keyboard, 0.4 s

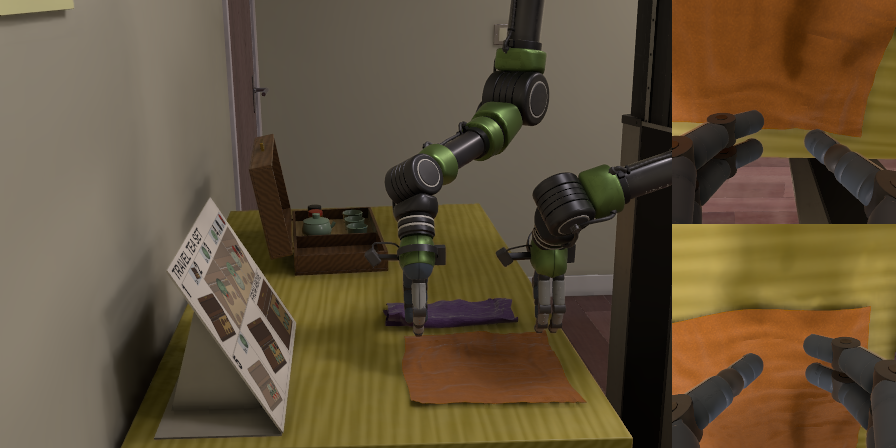R 119 545 1305, 1 100 6, 2 -6 100, 29, tips 0 -24 145, 12 22 146, -12 23 146. L 329 545 1301, -1 100 7, 2 -7 100, 29, tips 0 24 146, 12 -23 146, -12 -22 147. Base. Camera 619, -1 27 96, 100 3 0

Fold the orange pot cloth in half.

R> d2 f1 s15 k1 L> d3 f1 s17 k1
